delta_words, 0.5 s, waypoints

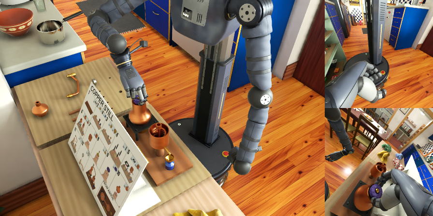R -94 747 825, 3 100 1, 53 -1 -85, 37, tips 15 19 125, 24 71 126, 7 71 125, -10 41 59, -21 40 54. L 404 1174 853, 55 79 29, 48 -1 -88, 37, tips 15 -21 124, 21 -72 126, 4 -73 125, -13 -73 121, -28 -75 109. Base. Camera 1758, 0 70 72, 100 0 0

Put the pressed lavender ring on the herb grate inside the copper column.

R right 0 open 14t500494500i500510500m500508500r500499502l500500502 L right 0 open 1t500500500i500500500m500500500r500500500l500500500 B500500500
